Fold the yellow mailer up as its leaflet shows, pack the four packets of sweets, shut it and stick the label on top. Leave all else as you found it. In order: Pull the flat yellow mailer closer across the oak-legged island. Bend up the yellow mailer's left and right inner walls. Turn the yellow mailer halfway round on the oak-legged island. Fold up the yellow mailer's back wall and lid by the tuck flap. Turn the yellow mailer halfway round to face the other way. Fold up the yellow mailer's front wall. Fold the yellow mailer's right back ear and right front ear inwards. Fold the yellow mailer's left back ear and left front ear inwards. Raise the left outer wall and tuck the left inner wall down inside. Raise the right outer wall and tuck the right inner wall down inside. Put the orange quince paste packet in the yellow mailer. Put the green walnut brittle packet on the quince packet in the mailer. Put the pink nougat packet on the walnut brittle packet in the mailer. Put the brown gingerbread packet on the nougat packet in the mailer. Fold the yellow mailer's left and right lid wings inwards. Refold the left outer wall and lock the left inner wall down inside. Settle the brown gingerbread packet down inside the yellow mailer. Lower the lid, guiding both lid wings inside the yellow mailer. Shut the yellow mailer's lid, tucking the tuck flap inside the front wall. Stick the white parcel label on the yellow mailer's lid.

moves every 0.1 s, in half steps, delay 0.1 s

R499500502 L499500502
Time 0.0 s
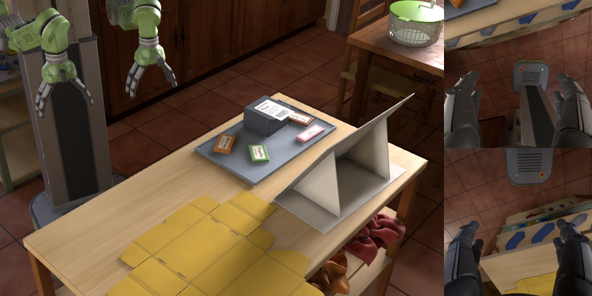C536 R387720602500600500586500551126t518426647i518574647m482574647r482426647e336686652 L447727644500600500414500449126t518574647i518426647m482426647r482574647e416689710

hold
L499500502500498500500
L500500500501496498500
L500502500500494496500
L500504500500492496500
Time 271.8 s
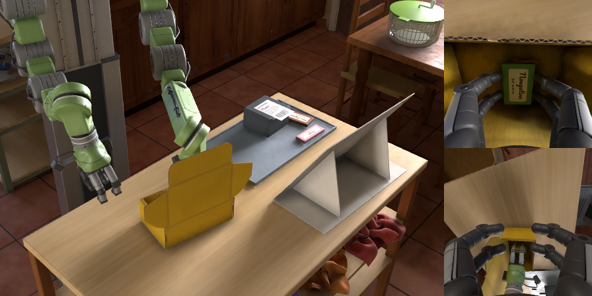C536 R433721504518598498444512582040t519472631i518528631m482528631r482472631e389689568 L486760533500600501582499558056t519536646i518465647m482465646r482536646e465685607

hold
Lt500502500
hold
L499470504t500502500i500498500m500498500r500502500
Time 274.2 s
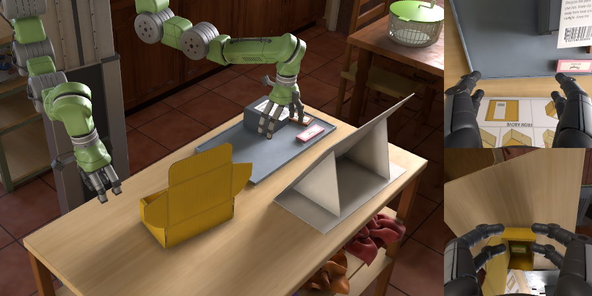C536 R434721504518598498444512582040t519472631i518528631m482528631r482472631e389689568 L557735612499600500573501569126t519571646i518429647m482429647r482571647e490685648

L583498595501494498500
L584498593
L584498593501496498500
L563496571
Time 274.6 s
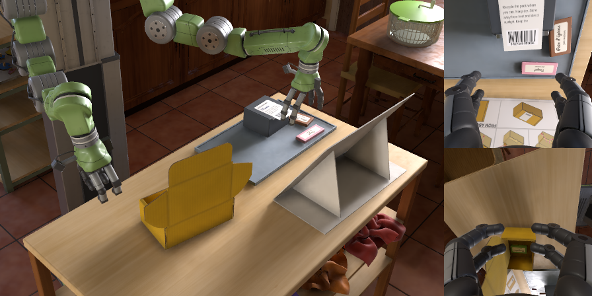C536 R434721504518598498444512582040t519472631i518528631m482528631r482472631e389689568 L576736633499600500570501571126t519571646i518429647m482429647r482571647e503681654

L529496535501498496500
hold
hold
Le505512496
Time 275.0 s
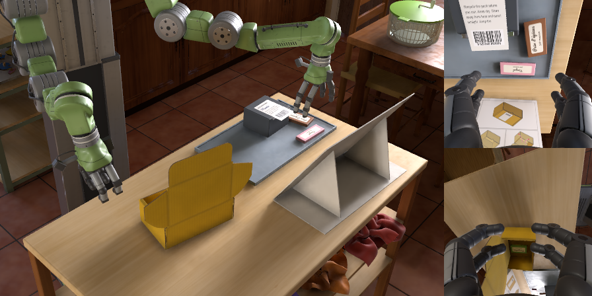C536 R434720504518598498444512582040t519472631i518528631m482528631r482472631e389689568 L580735637500600500570500572126t519571646i518429647m482429647r482571647e505681655

hold
hold
hold
hold
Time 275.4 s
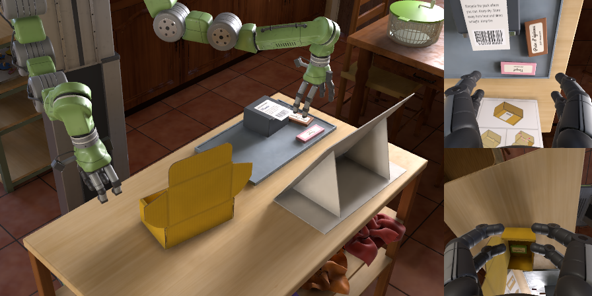C536 R434721504518598498444512582040t519472631i518528631m482528631r482472631e389689568 L580735637500600500570500572126t519571646i518429647m482429647r482571647e505682655

hold
L494498498
L494498498
hold
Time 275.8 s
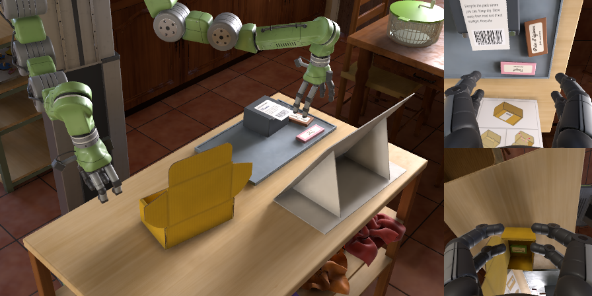C536 R434721504518598498444512582040t519472631i518528631m482528631r482472631e389689568 L580735637500600500570500572126t519571646i518429647m482429647r482571647e505682655

hold
hold
L497528500
L496556499
L496570499500502500500
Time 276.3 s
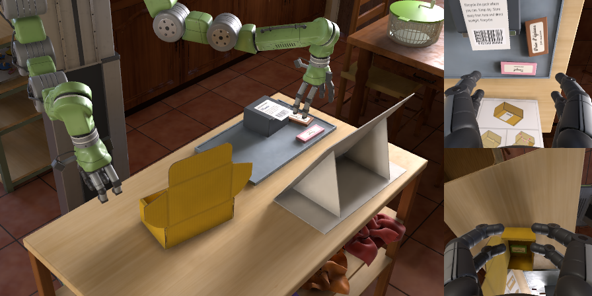C536 R434721504518598498444512582040t519472631i518528631m482528631r482472631e389689568 L579742636500600500570500572126t519571646i518429647m482429647r482571647e504685655

L496568499
L496570499
L496566499500502500500
L497546500
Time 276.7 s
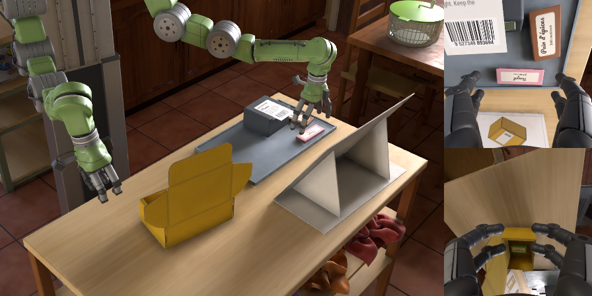C536 R434721504518598498444512582040t519472631i518528631m482528631r482472631e389689568 L579755636499600500571500571126t519571646i518429647m482429647r482571647e505690655

L499524502
L496516502500500497500
L496514502
L497508500
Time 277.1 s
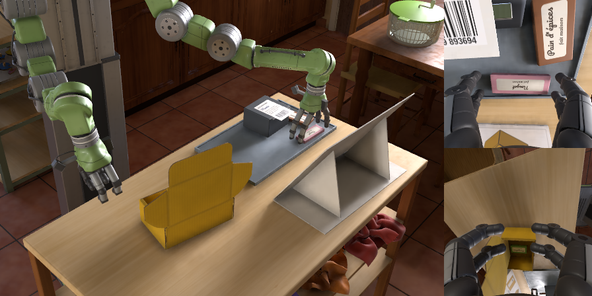C536 R434721504518598498444512582040t519472631i518528631m482528631r482472631e389689568 L579762636500600500571500570126t519571646i518429647m482429647r482571647e504692655

hold
hold
Lt500497500i500502500m500502500r500497500
Lt500491500i500508500m500508500r500492500
Lt500488500i500511500m500511500r500488500
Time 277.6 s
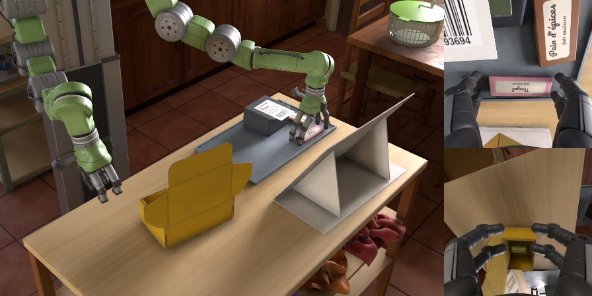C536 R434721504518598498444512582040t519472631i518528631m482528631r482472631e389689568 L579762636500600500571500570119t519567647i518432647m482432647r482567647e504692655

Lt500490500i500511500m500511500r500489500
Lt500493500i500510500m500510500r500490500
Lt500503501i500504501m500504501r500497501
Lt500499502i500510502m500510502r500490502
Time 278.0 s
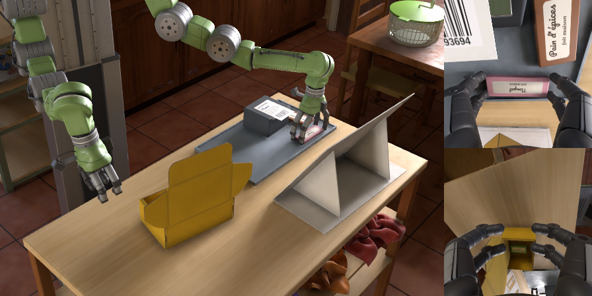C536 R434721504518598498444512582040t519472631i518528631m482528631r482472631e389689568 L579762636500600500571500570107t519561646i518439646m482439646r482561646e504692655

Lt500493503i500516503m500516503r500483503
Lt500491502i500514502m500514502
Lr500482502
Lr500482502
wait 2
L497478500
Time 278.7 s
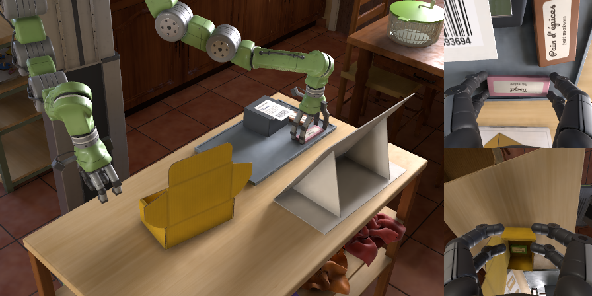C536 R434721504518598498444512582040t519472631i518528631m482528631r482472631e389689568 L579762636500600500571500570105t519562648i518440647m482440647r482562647e504692655

L497460500
L497450500
L496446499
L492420494e501482496
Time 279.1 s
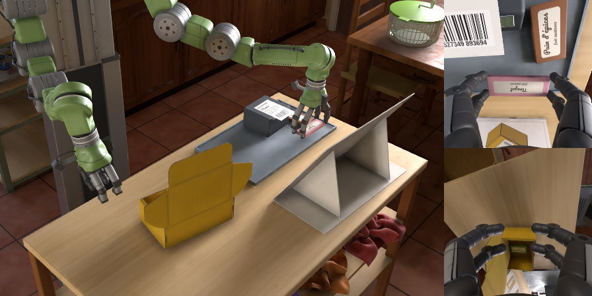C536 R434721504518598498444512582040t519472631i518528631m482528631r482472631e389689568 L579753636501600500571499570105t519562648i518440647m482440647r482562647e504689655

L482400485
L457420457500502500500
L427456429500504503500
L412484414500506503500
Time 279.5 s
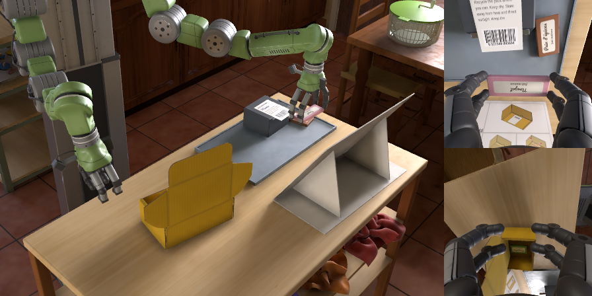C536 R434720504518598498444512582040t519472631i518528631m482528631r482472631e389689568 L569737625501600500572499569105t519562648i518440647m482440647r482562647e498687652

L411494408
L410498410499504502500
L409498410499506502500
L410498410500506503500
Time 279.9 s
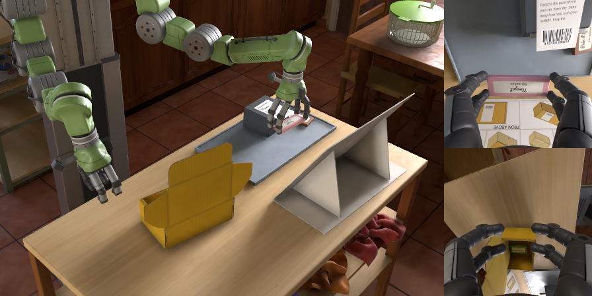C536 R434721504518598498444512582040t519472631i518528631m482528631r482472631e389689568 L550737606501600500575499566105t519562648i518440647m482440647r482562647e486688647

L410498410500506503500
L410500410
L410500410499504502500
L410498410499506502500
